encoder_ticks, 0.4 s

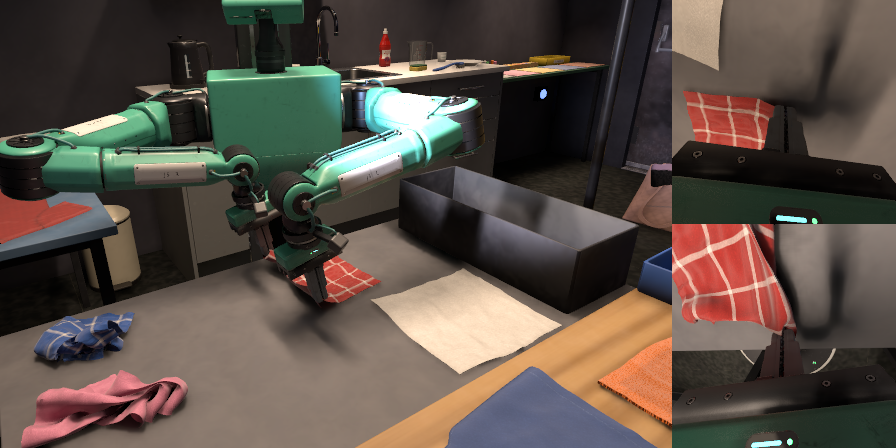R joints 89 38 -97 135 87 -72 77, 354 -68 44, -9 21 -97, 34 -91 -23, 2. L joints 95 12 -102 87 96 -91 95, 571 8 44, -7 20 -98, 34 -92 -21, 2. Torso joints 450. Base. Camera 1364 -139 534, -90 20 -40, 23 97 -2
3063,2475,940,3585,3042,1225,2920,2,3126,2181,885,3038,3140,1012,3123,2,450,0,0,2048

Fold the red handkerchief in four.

3046,2550,926,3580,3043,1251,2835,3,3114,2111,869,2949,3151,1003,3103,5,450,0,0,2048
